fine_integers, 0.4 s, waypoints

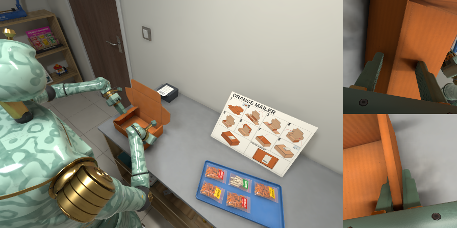R 476 -50 849, 57 0 -82, 0 -100 0, 9. L 471 202 907, 2 -71 -70, -2 -70 71, 49. Base. Camera 62 -488 1657, 56 43 -71, 62 -78 2
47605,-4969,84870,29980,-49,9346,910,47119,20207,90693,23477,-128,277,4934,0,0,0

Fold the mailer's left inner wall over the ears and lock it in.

47620,-4825,84908,30056,-147,9448,22,47023,19364,89893,26505,-533,1711,4970,26,11,0
